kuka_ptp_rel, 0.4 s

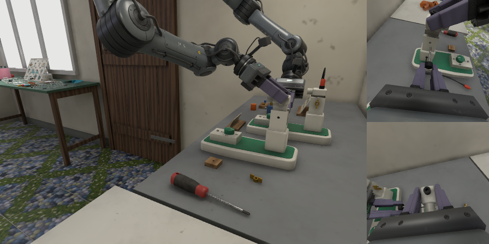R joints 23 7 -86 84 71 -56 -159, 473 22 999, 82 -4 -57, -5 -100 0, 37. L joints 45 38 -81 64 -41 32 -163, 470 132 936, -2 -82 -57, -100 2 0, 18. Torso joints 641. Base. Camera 530 -627 1127, -48 82 -32, 87 50 -2

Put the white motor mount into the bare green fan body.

R: PTP_REL {A1 -0.06, A2 -0.03, A3 0.23, A4 -0.45, A5 -0.78, A6 0.22, A7 0.68}
R: GRIP(28.1)
L: PTP_REL {A1 0.00, A2 0.04, A3 0.01, A4 0.06, A5 -0.01, A6 -0.02, A7 0.01}
L: GRIP(8.1)
